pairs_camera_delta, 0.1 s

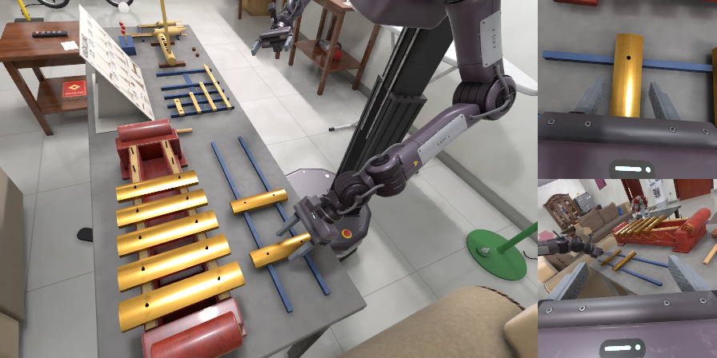R 4 -448 951, -25 74 -62, -94 -3 34, 110. L 46 161 681, -67 66 35, -40 -71 58, 61. Base. Camera 1345, 11 -67 -73

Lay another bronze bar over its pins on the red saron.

R: position x=+0 y=+0 z=+0 | L: position x=-5 y=+13 z=+13 rotation rx=-0.2 ry=-0.4 rz=-0.1 | base forward=+0 left=+0 turn_left=+0.0
